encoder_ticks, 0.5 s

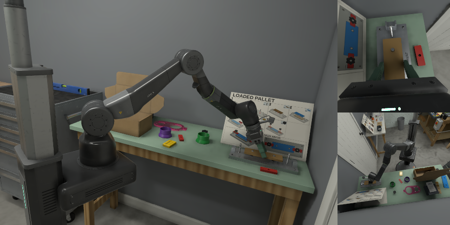R joints 23 65 57 -33 40 -115, 702 -409 907, 21 -46 -87, -91 -41 0, 55. Torso joints 499. Base. Camera -312 -787 1382, 66 69 -30, 73 -68 7
2305,2788,2698,1678,2498,742,55,499,0,0,2048

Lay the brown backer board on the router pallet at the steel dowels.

2306,2801,2698,1669,2486,753,45,499,0,0,2048
